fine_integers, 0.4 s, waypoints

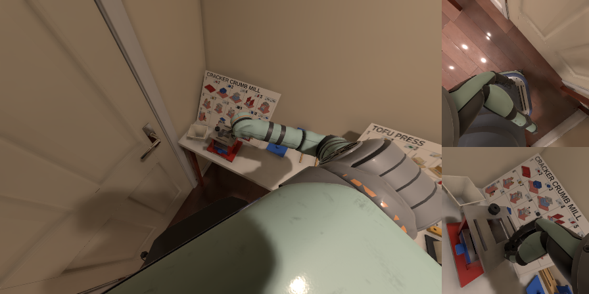R 403 -296 996, -1 2 -100, 88 -48 -2, 17, tips 12 23 104, 18 54 105, 3 53 105. L 160 205 618, 53 -68 -51, 27 -43 86, 81, tips 13 10 103, 18 -89 104, 3 -90 105. Base. Head -29 57. Camera 52 -34 1563, 47 -26 -84, -48 -88 0
40291,-29645,99594,-26866,-15885,48,1735,1183,2316,10393,1808,5366,10504,277,5257,10498,15980,20455,61795,20352,6392,4326,8060,1273,1035,10330,1779,-8907,10424,343,-8956,10524,0,0,0,-4986,9989

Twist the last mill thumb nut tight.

40388,-29531,99637,-28515,-13001,34,237,1487,3915,9904,1762,4319,10139,323,4716,10297,16027,20470,61779,20348,6394,4323,8060,1268,1031,10332,1784,-8904,10426,342,-8953,10525,9,9,2,-4985,9986
